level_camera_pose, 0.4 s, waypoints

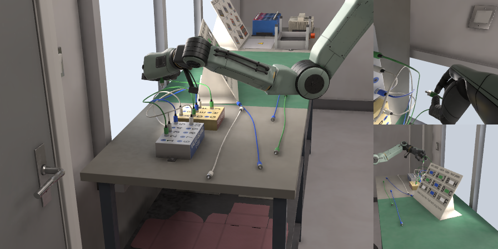R -98 465 1676, 5 47 88, -100 -1 6, 0, tips 22 42 128, 24 67 131, 8 54 76, -13 52 68. Base. Camera 673, -1 35 94, 100 4 0
R475616669505547588400499506000t500500500i500500500m500500500r500500500 B500500500

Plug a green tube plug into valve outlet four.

R482631661491542590400499491000t503516492i503485490m500499501
